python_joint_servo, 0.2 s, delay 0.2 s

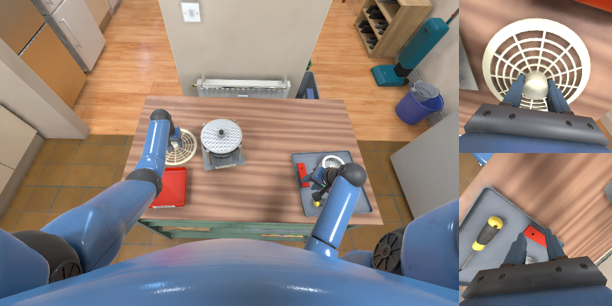R joints 32 -9 112 17 -96 6, 390 -329 89, 26 19 -95, 54 79 30, 39. L joints 4 31 49 0 -74 0, 624 252 23, 10 0 -100, -7 100 -1, 46. Torso joints 845. Base. Head -1 61. Camera 95 -1 873, 49 -1 -87, -2 -100 0
right.servo_j([0.551, -0.157, 1.956, 0.303, -1.669, 0.113])
right.gripper.move(0.039)
left.servo_j([0.070, 0.539, 0.856, 0.007, -1.300, -0.003])
left.gripper.move(0.046)
torso.move(0.845)
base.move(0.000, 0.000, 0.000)
head.move(-0.019, 1.061)

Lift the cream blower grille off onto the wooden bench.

right.servo_j([0.615, -0.131, 1.950, 0.205, -1.730, 0.331])
left.servo_j([0.068, 0.540, 0.847, 0.007, -1.292, -0.002])
left.gripper.move(0.036)
